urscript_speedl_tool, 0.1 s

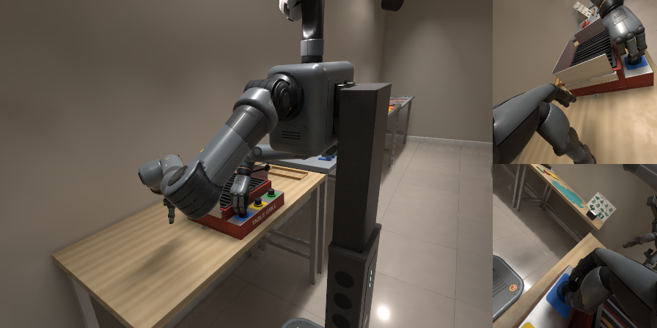R -46 550 1005, -1 100 -1, -45 -1 -90, 19, tips 17 27 123, 25 62 124, 6 62 124, -13 42 58. L -290 488 895, 0 100 0, -2 0 -100, 96, tips 17 13 122, 29 -105 124, 6 -107 125, -13 -40 66. Base. Camera 656, -2 33 94, 100 6 0

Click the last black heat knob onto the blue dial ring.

speedl(in_tool([-0.007, -0.006, 0.049, 0.00, 0.00, 0.00]), a=5) # right
rq_move(245) # right
set_thumb([0.000, 0.000, 0.000]) # right
set_index([0.000, 0.000, 0.000]) # right
set_middle([0.000, 0.000, 0.000]) # right
set_ring([0.000, 0.000, 0.000]) # right
speedl(in_tool([0.000, 0.000, 0.000, 0.00, 0.00, 0.00]), a=5) # left
rq_move(0) # left
set_thumb([0.000, 0.000, 0.000]) # left
set_index([0.000, 0.000, 0.000]) # left
set_middle([0.000, 0.000, 0.000]) # left
set_ring([0.000, 0.000, 0.000]) # left
set_base([0.000, 0.000, 0.00])
